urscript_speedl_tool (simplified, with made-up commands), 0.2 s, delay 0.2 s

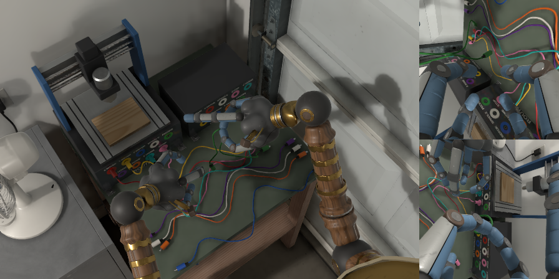R -3 1160 700, -75 63 19, 3 -25 97, 0, tips 0 -7 164, 129 0 171, 0 8 164, -115 0 177. L -109 1314 645, 43 65 63, 32 54 -78, 62, tips 0 41 179, 41 0 179, 0 -41 179, -41 0 179. Base. Camera 2301, -3 87 50, 100 3 0

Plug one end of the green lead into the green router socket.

right: speedl(in_tool([0.000, 0.000, 0.000, 0.00, 0.00, 0.00]), a=5)
right: rq_move(255)
right: set_thumb([0.000, 0.000, 0.000])
right: set_index([0.000, 0.000, 0.000])
right: set_middle([0.000, 0.000, 0.000])
right: set_ring([0.000, 0.000, 0.000])
left: speedl(in_tool([0.000, 0.000, 0.000, 0.00, 0.00, 0.00]), a=5)
left: rq_move(175)
left: set_thumb([0.000, 0.000, 0.000])
left: set_index([0.000, 0.000, 0.000])
left: set_middle([0.000, 0.000, 0.000])
left: set_ring([0.000, 0.000, 0.000])
set_base([0.000, 0.000, 0.00])
